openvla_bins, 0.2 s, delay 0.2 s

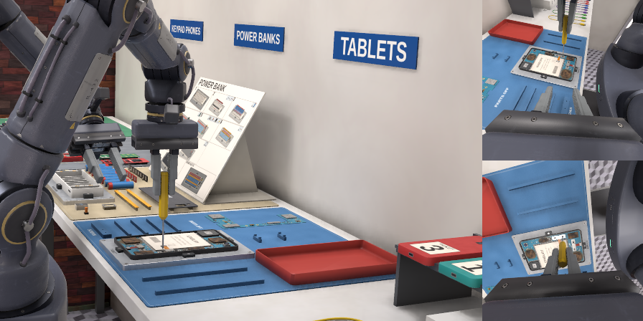R -138 49 1435, -3 98 17, -95 2 -30, 15. L -261 29 1605, 42 75 -51, -82 7 -56, 40. Base. Camera 1301, 4 -98 -18

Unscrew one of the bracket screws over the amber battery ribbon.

129 128 128 124 218 145 0 128 128 128 128 128 128 92 128 128 128
